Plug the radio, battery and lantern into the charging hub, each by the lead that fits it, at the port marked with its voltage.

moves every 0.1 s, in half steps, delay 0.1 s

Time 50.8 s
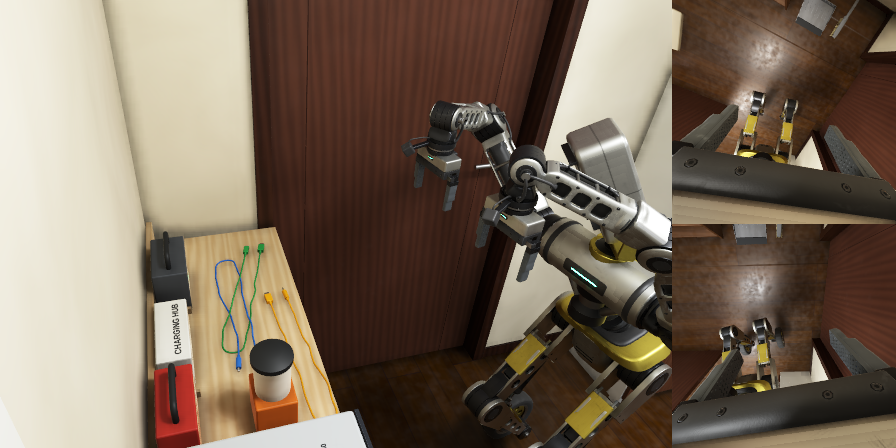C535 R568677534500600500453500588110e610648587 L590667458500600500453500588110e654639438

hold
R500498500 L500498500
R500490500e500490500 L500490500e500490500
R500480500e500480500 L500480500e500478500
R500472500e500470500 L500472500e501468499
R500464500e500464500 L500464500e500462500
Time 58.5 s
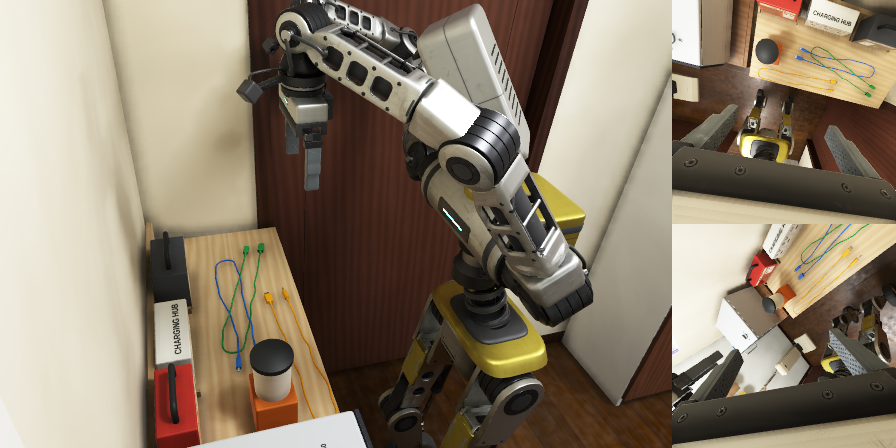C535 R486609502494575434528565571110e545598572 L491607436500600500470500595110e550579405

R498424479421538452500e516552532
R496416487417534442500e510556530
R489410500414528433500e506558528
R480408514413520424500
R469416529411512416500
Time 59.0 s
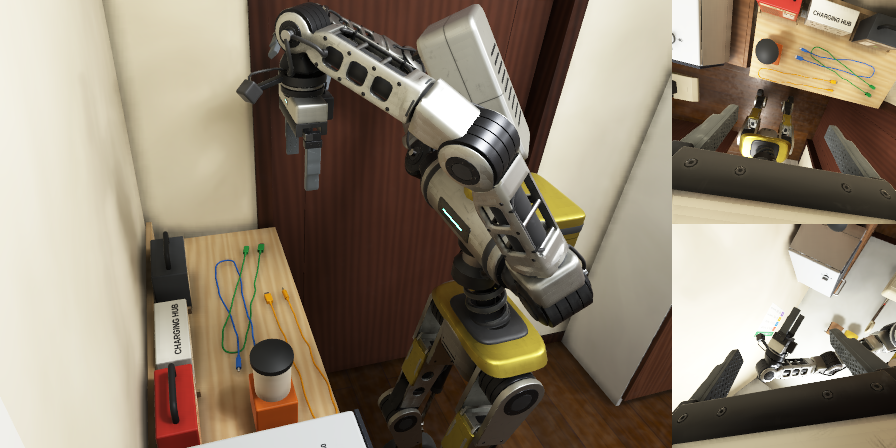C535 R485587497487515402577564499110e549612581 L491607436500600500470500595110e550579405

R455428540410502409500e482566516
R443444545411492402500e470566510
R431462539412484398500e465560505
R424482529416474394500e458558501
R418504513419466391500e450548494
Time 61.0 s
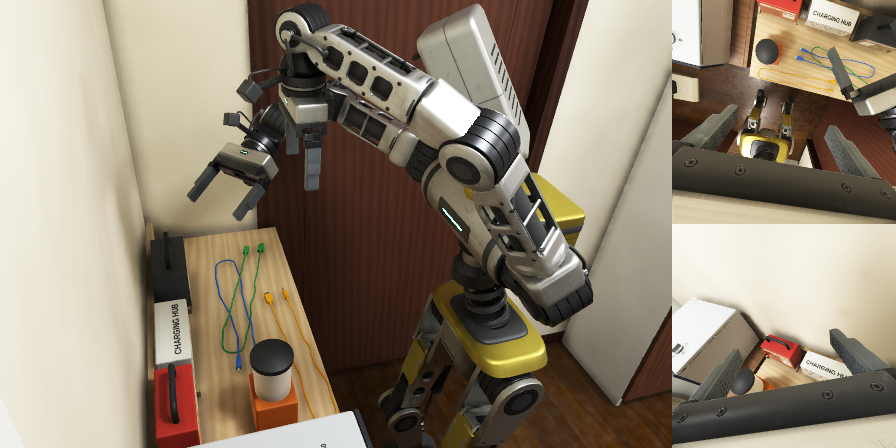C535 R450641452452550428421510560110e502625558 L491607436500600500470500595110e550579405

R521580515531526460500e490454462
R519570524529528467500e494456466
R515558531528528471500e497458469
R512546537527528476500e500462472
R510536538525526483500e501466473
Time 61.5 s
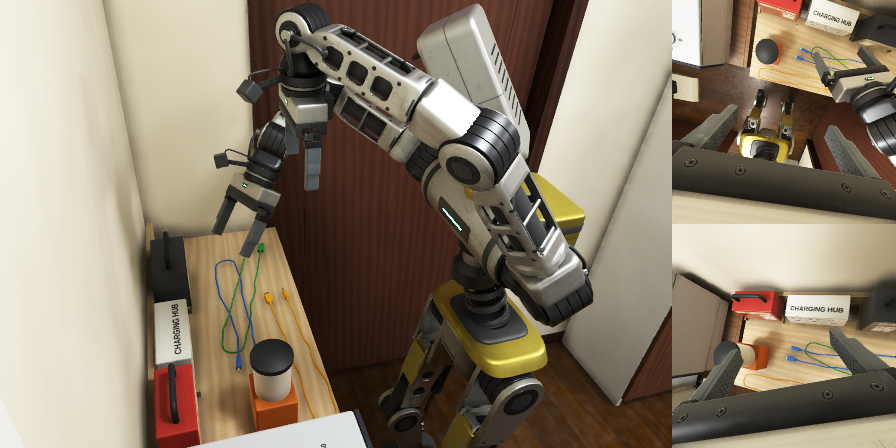C535 R456662456462582457444516581110e500613548 L491607436500600500470500595110e550579405

R509528537524526487500e504468476
R508520535520524488500e504472479
R505516532515520493500e504478484
R503512528513516496500e504482487
R502508521510512496500e504486490
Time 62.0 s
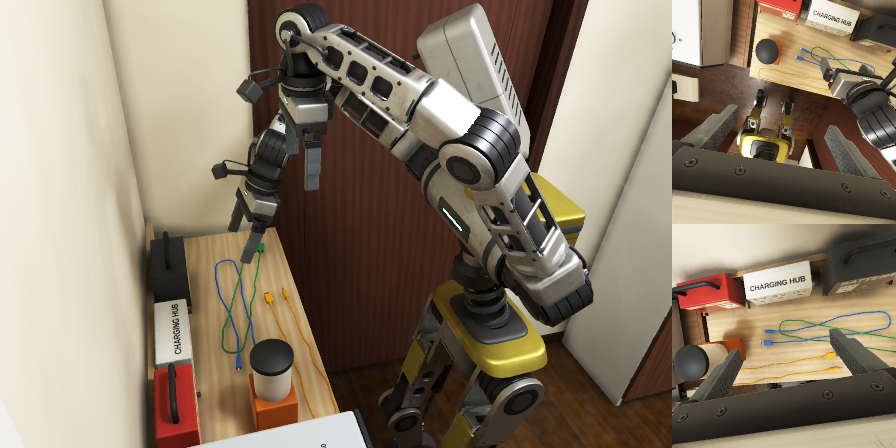C535 R458669466466593483466505594110e500605542 L491607436500600500470500595110e550579405

R502504513507508496500
R502500507504504499500
hold
R500500500
hold
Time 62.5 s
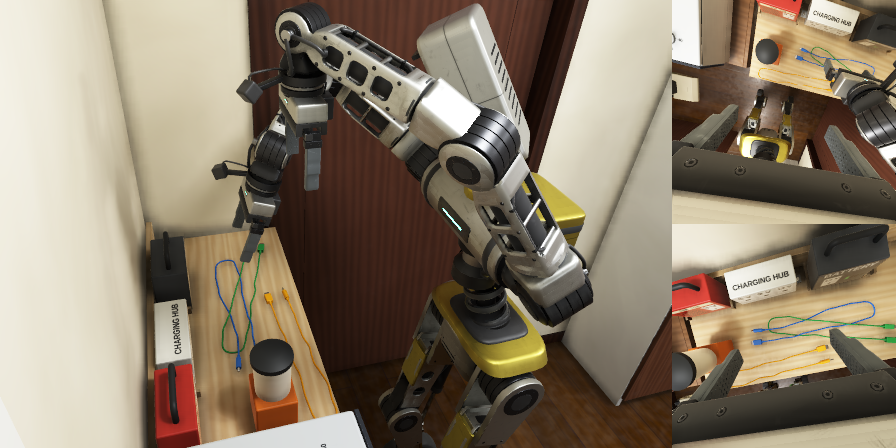C535 R458670470467594491472500596110e501603541 L491607436500600500470500595110e550579405

hold
R509508470499506501492
R517516439499510504500
R526524413499514507500e482480413
R530526401499518510500e484482393
R531528396499518510500e488490380
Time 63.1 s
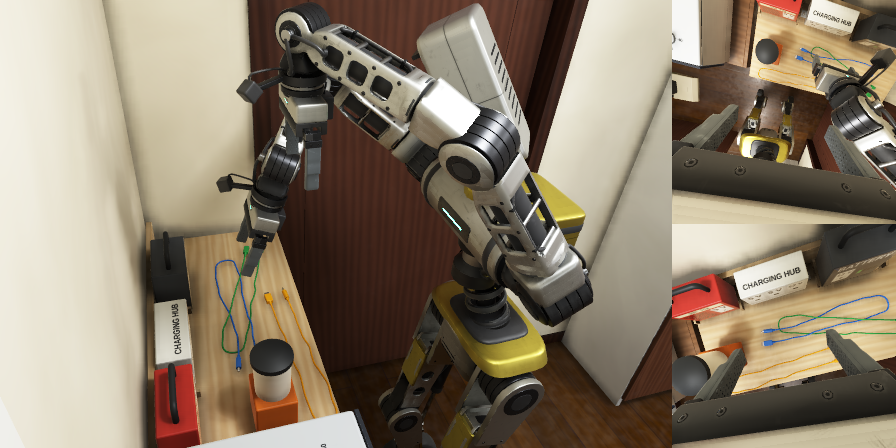C535 R461672461465593492477500597102e498600529 L491607436500600500470500595110e550579405

R530528395497518509500e495498378
R531528393497518509500e502506377
R532526395499518510500e511514377
R531526399499518510500e518522381
R528526405500516508500e524530392
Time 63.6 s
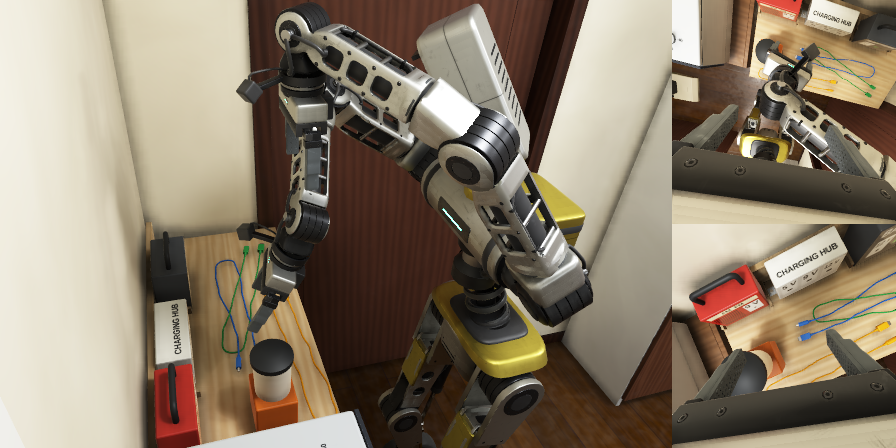C535 R469680432456590498495500600102e498601495 L491607436500600500470500595110e550579405

R523520425500512506500e523528416
R516514449499508504500
R507506476
hold
R500500500
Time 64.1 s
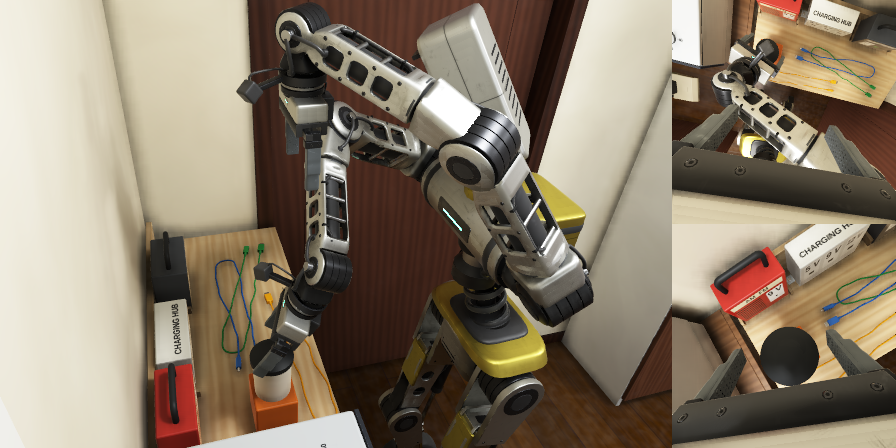C535 R476685412451587504507500600102e503607476 L491607436500600500470500595110e550579405

hold
R500502500
R499518501e492516500
R500534503e483532500
R501542501e483536497
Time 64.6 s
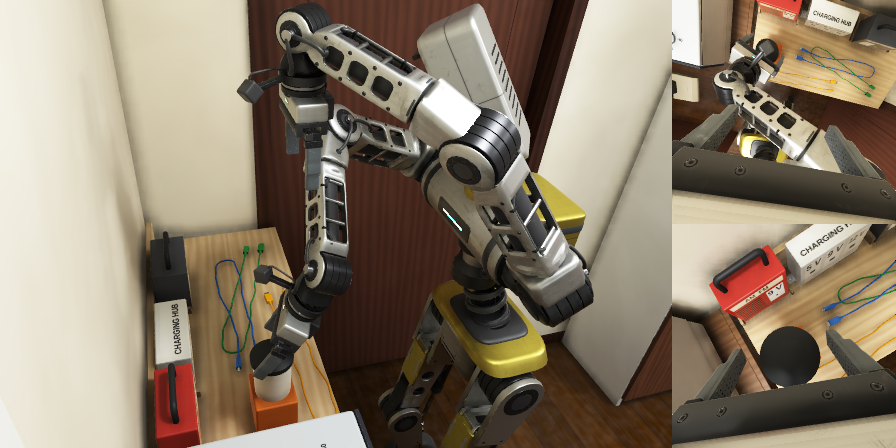C535 R476687412450587503507500600102e503608476 L491607436500600500470500595110e550579405

R501538501e486532497
R501532501e487530499
R500526500e489526500
R500514500e494514500
R500504500
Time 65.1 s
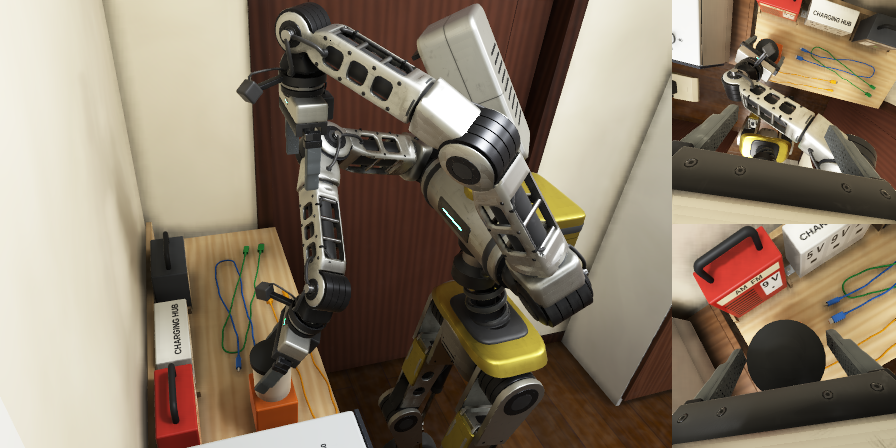C535 R476697412451587503507500600102e499617475 L491607436500600500470500595110e550579405

hold
R500500500500500500460
R500500500500500500460
R500500500500500500460
R500500497500498500490
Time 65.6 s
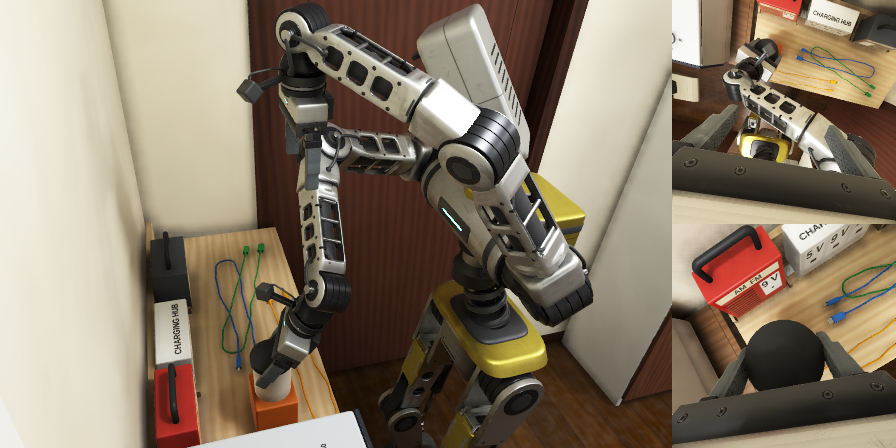C535 R476697413450587503507500600079e499617475 L491607436500600500470500595110e550579405

R500500497500498500490
R501500499500500500490
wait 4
R501474499
R497450506
R481448537
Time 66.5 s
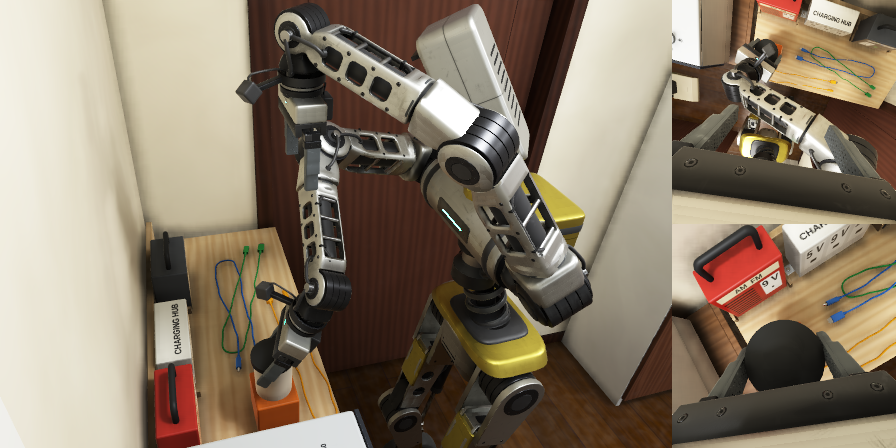C535 R476695413451587503506500600080e499617476 L490607436500600500470500595110e550579405

R471464573
R462480600e477468587
R456488608e482472594
R456494611e486480601
R458494610e492488601
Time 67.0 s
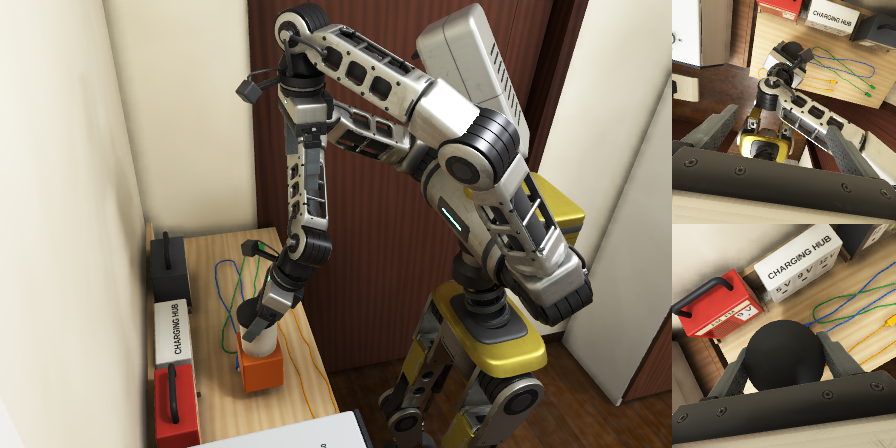C535 R466689435450587503506500600080e494609495 L490607436500600500470500595110e550579405

R458494610e497492603
R458494612e499508610
R459494611e502528619
R459494611e509542620
R458494610e520542614
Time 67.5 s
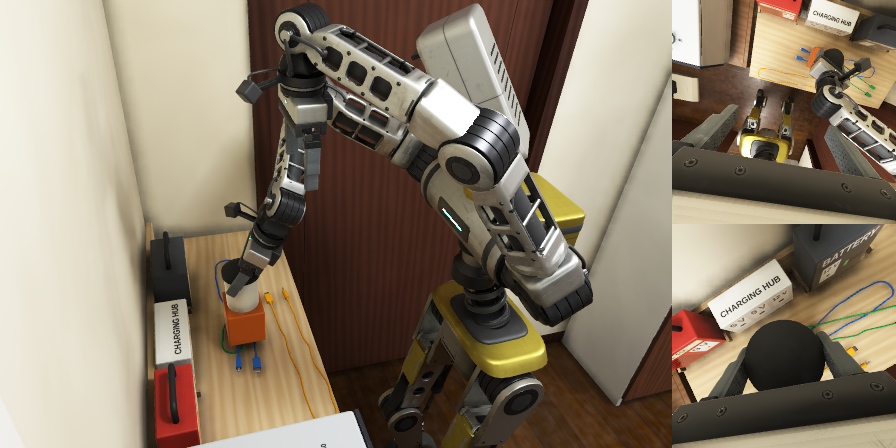C535 R454689465450587503506500600080e492610525 L490607436500600500470500595110e550579405

R456494611e530540607
R456494611
R458494610e541542587
R458492610e545540580
R458494610e545530566
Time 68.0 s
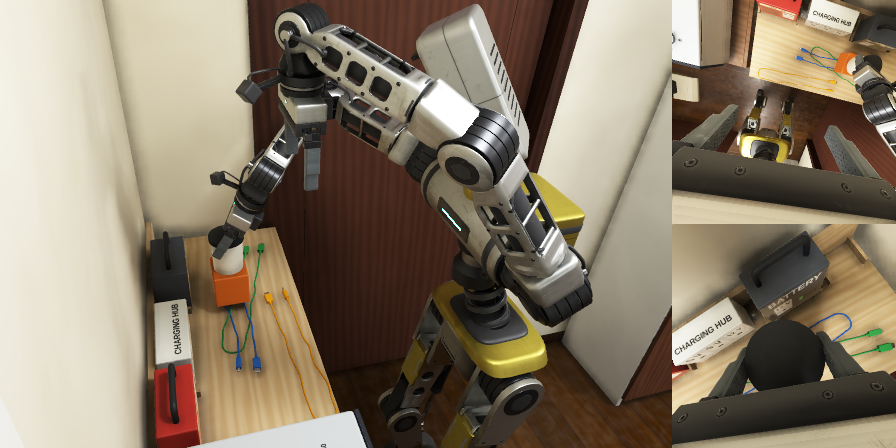C535 R441689496451587503506500600080e500622554 L490607436500600500470500595110e550579405

R456492608e543520553
R458492610e540520545
R458492610e537516536
R456494608e526516525
R451492603e513510513
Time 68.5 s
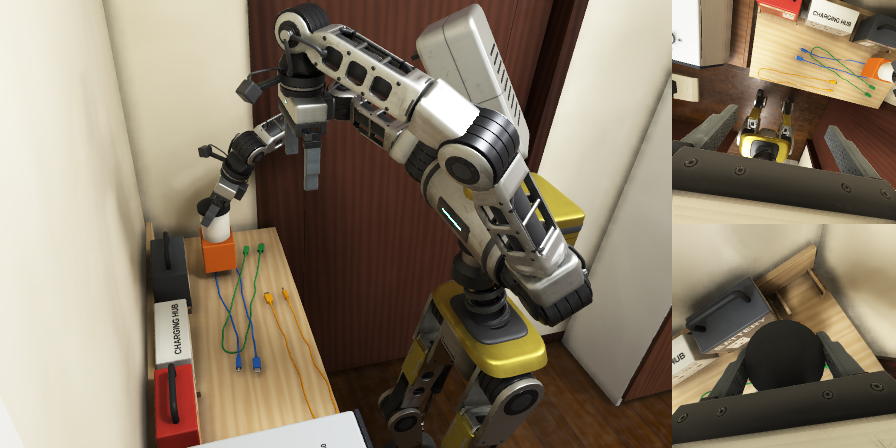C535 R429689526451587503506500600080e511629568 L490607436500600500470500595110e550579405

R438492590e491502494
R416494552e458494462
R397492511e428494430
R401492485e427498418
R418496476
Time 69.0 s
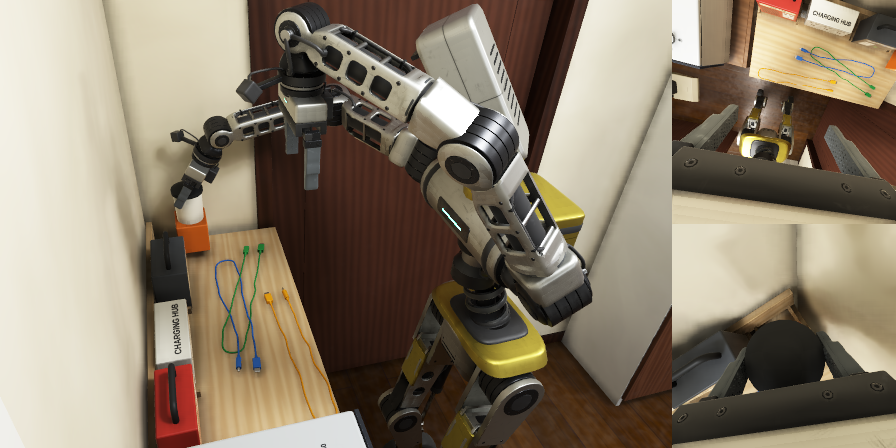C535 R409689542451587503507500600080e504630562 L490607436500600500470500595110e550579405

R447508480
R471520483
R484530490
R490530490
R494520494
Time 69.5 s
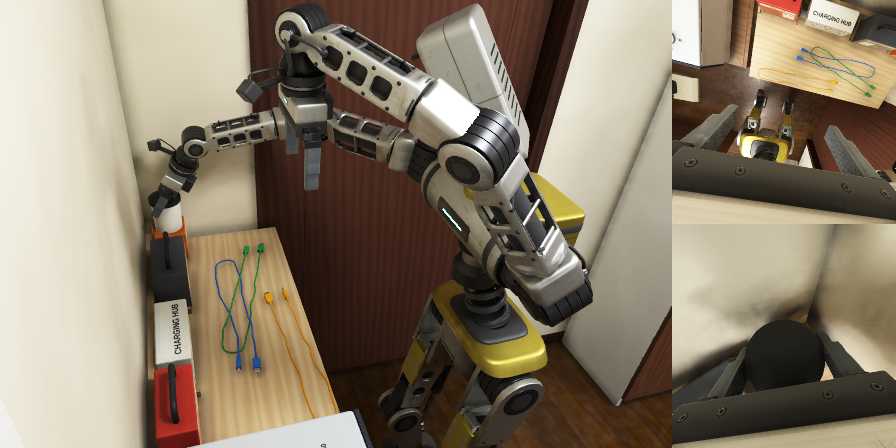C535 R395696538450587503506500600080e493635547 L490607436500600500470500595110e550579405

hold
hold
hold
R501494499500500500500
hold
hold
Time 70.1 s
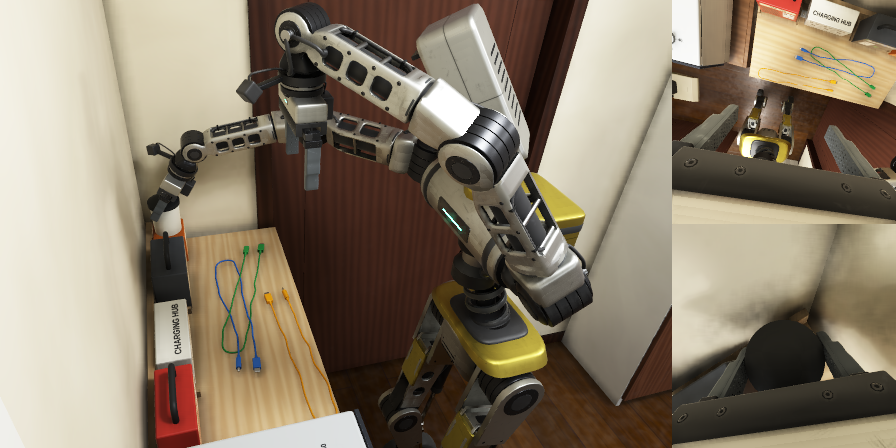C535 R395697538450587504507500600080e492636546 L490607436500600500470500595110e550579405

hold
R503494500
hold
hold
hold
R501492499500500500518
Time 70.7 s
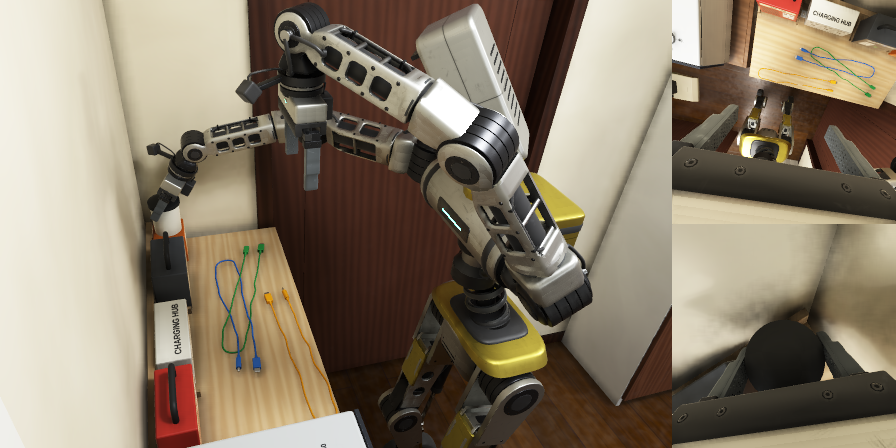C535 R395697538450586503507500600080e493636546 L490607436500600500470500595110e550579405

R501498499
hold
R503492500
R507462498
R521442493499504499500
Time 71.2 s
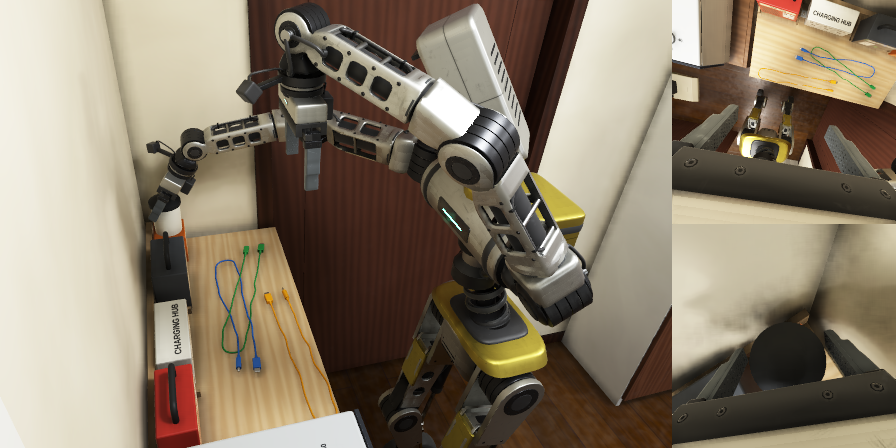C535 R395694538450586503507500600098e493636546 L490607436500600500470500595110e550579405

R537440485500510497500
R560468475500522494500
R583506463500532494460
R596534456497538494460
R597548455497540494460
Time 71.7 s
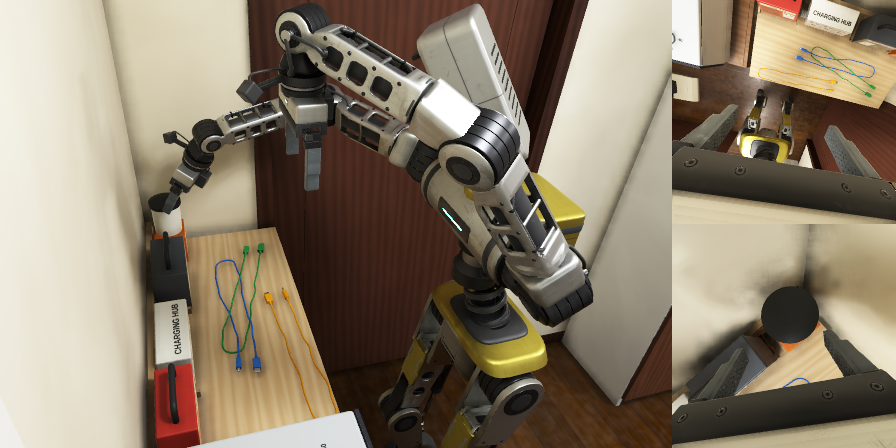C535 R408686532453588511522500598096e499627555 L491607436500600500470500595110e550579405

R596554456498540493460e507514513
R596554456498538493466
R595554453496538493500
R595554453494540494500
R595554453496540496500
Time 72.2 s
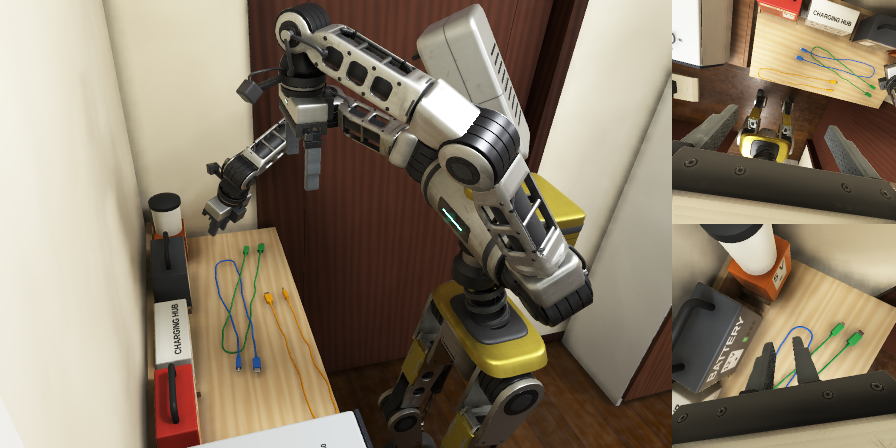C535 R437701519465591524558500581023e501630558 L491607436500600500470500595110e550579405

R595552453496538496500e484510482
R595552453494538494500e481510476
R595552453494540494500e478514471
R594550455496540496500
R591548455496538496500
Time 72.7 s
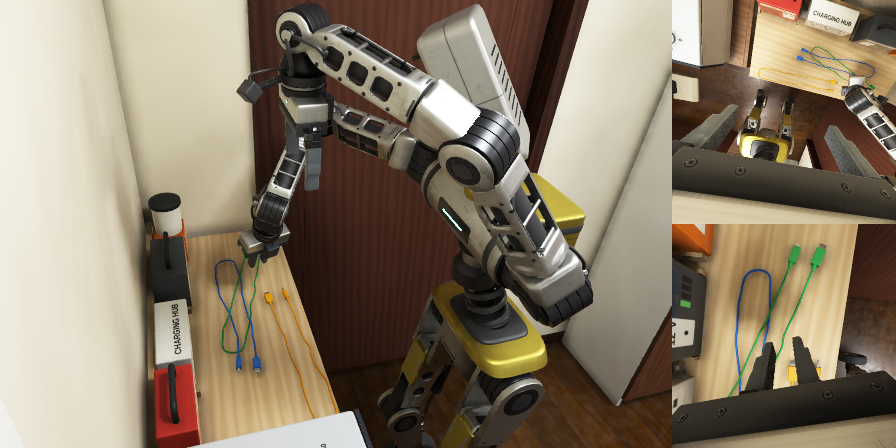C535 R463715507479593531583500555023e497633553 L491607436500600500470500595110e550579405

R577542461494530497500
R558532472496522499500
R532518484499514499500
R513506493499506499500
hold
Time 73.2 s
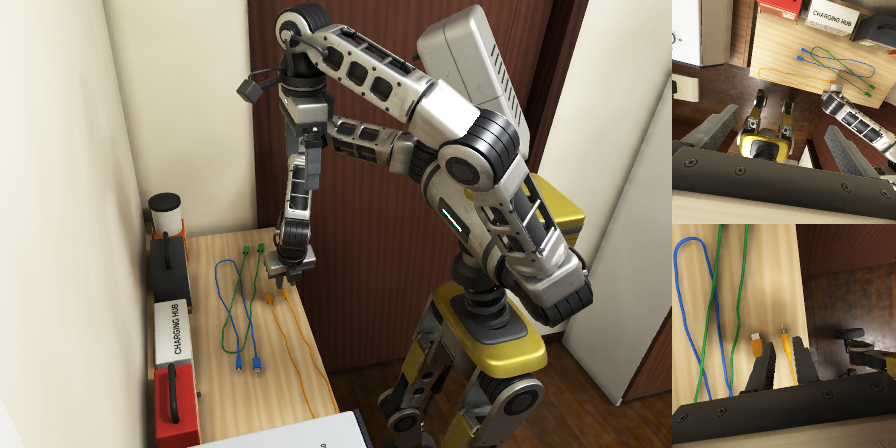C535 R479723499487594532593500536023e492639546 L491607436500600500470500595110e550579405

hold
R499504501
R500522503
R500542503
R499544501e500536497
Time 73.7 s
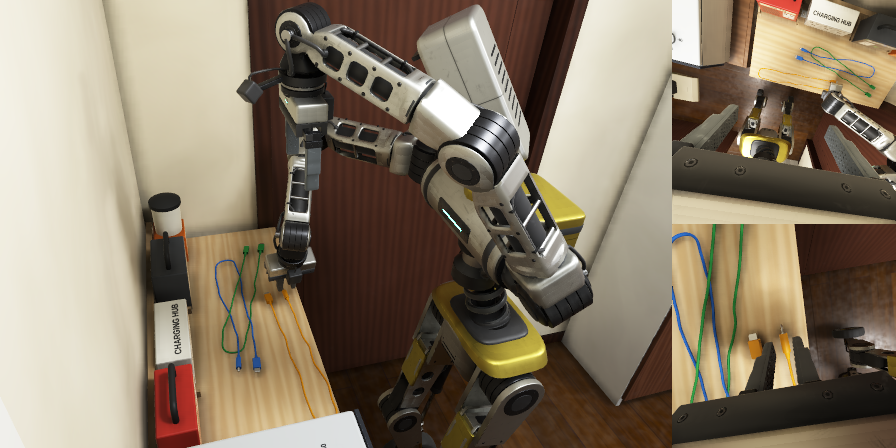C535 R479727500488594532593500536023e492640546 L491607436500600500470500595110e550579405

R500534500
R501520501
hold
hold
R500500500500502500477
